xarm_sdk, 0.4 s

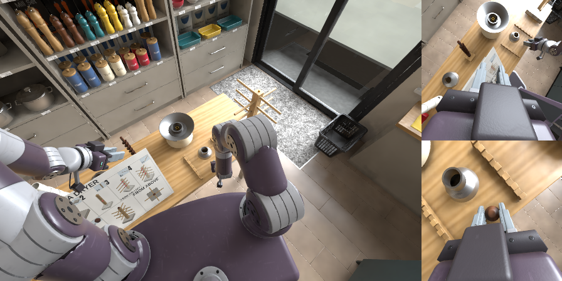R 414 -189 22, 57 -10 -82, -17 -98 0, 32. L 397 209 386, 44 -42 -80, -69 -72 -1, 26. Base. Camera 8 -20 963, 50 -16 -85, -29 -96 0
right.set_servo_cartesian([413.7, -188.9, 22.4, -180.0, -35.2, -10.0])
right.set_gripper_position(291)
left.set_servo_cartesian([397.1, 209.2, 385.9, -179.5, -37.2, -44.3])
left.set_gripper_position(239)
base.move(0.0, 0.0, 0.0)

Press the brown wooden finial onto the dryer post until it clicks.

right.set_servo_cartesian([414.0, -188.7, 55.9, -180.0, -35.2, -10.0])
right.set_gripper_position(0)
left.set_servo_cartesian([397.1, 209.1, 385.9, -179.5, -37.1, -44.3])
base.move(0.1, -0.2, 0.0)
